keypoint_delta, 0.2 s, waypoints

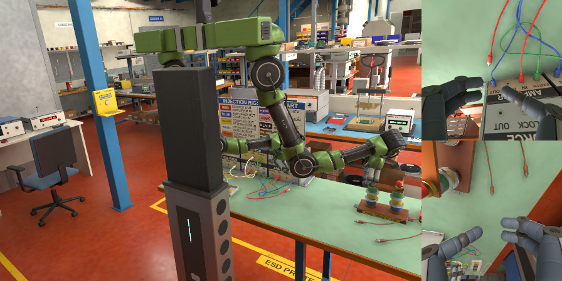R 611 635 1118, -26 96 8, -28 0 -96, 27, tips 0 -22 130, 12 22 131, -12 21 131. L 338 706 1438, 23 96 15, -55 0 84, 27, tips 0 22 129, 12 -21 131, -12 -22 131. Base. Camera 838, -3 33 94, 100 9 0

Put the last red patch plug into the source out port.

R500500499t500500500i500500500m500500500 L500500500497499503502500496t500500500i500500500m500500500 B501501493
